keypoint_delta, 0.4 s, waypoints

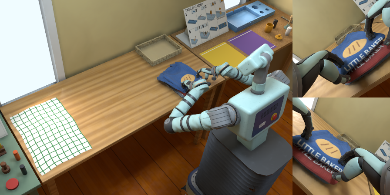R 439 1419 1506, -26 97 1, -65 -18 74, 35, tips 13 15 105, 18 63 105, 3 62 106. L 342 1421 1407, 3 97 25, 65 17 -74, 34, tips 13 -16 105, 18 -63 106, 3 -63 105. Base. Camera 1491, 4 73 68, 100 -6 0

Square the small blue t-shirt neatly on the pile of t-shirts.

R497512504510499489503502496t500500500i500500500m500501500 L498512503507500491501502498t500500500i500499500m500499500 B500500500
